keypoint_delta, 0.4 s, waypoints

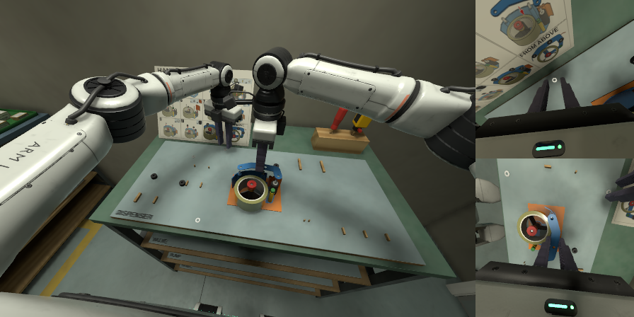R 68 351 323, 1 100 0, 19 0 98, 21. L -52 415 496, 0 100 0, 84 0 -55, 30. Base. Head 8 45. Camera 465, 0 71 70, 100 0 0

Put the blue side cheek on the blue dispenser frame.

R498511499500501507498500496 L500500500500501501500501501 B500500500
